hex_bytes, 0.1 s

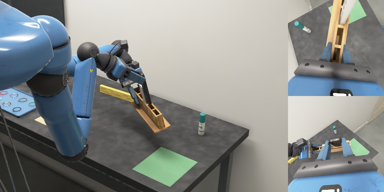R -7 751 1570, 77 55 33, 38 2 -92, 37. L 3 917 1712, 41 80 -44, -89 26 -37, 30. Camera 1073, 1 47 89, 100 -2 0

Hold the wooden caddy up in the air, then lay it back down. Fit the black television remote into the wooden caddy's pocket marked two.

7F97FE8007FA7FA7F8B68800800800800800800FFF
